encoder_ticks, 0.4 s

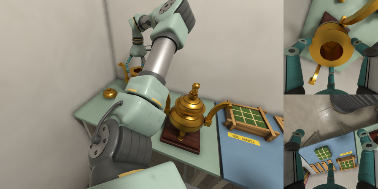R joints 117 17 -86 90 -108 126 122, 452 -32 287, 0 0 -100, 0 100 0, 142, tips 0 -82 147, 71 41 147, -71 41 147. L joints 133 33 90 74 -103 -94 36, 215 720 214, 0 0 -100, 37 -93 0, 110, tips 0 66 148, 55 -29 147, -55 -29 147. Torso joints 248. Base. Head 74 37. Camera 50 87 518, 22 77 -60, 96 -28 0
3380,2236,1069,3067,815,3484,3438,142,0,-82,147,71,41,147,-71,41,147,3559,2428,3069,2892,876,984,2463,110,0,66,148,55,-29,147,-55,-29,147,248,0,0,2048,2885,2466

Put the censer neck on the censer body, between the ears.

3379,2237,1070,3068,815,3483,3438,142,0,-82,147,71,41,147,-71,41,147,3545,2432,3076,2904,883,1000,2445,95,0,49,149,31,-17,146,-31,-16,146,249,0,0,2048,2885,2466
